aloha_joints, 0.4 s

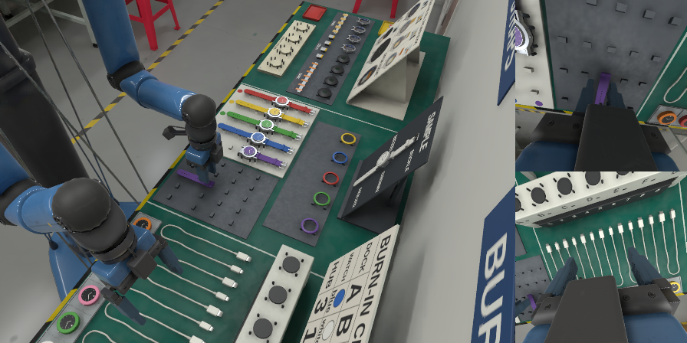R joints 2 10 122 0 -110 0, 527 -227 191, 39 0 -92, -2 -100 0, 94. L joints -15 -6 115 0 -109 19, 381 133 42, 0 1 -100, 7 -100 -1, 27. Torso joints 702. Camera 796 -383 858, -29 56 -78, 88 48 2
[-0.270, -0.101, 2.008, -0.006, -1.906, 0.336, 0.29, 0.028, 0.182, 2.131, 0.006, -1.918, -0.008, 1.00, 0.702]

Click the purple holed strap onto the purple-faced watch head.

[-0.290, -0.109, 2.003, 0.001, -1.895, 0.358, 0.29, 0.028, 0.182, 2.131, 0.006, -1.918, -0.008, 1.00, 0.702]
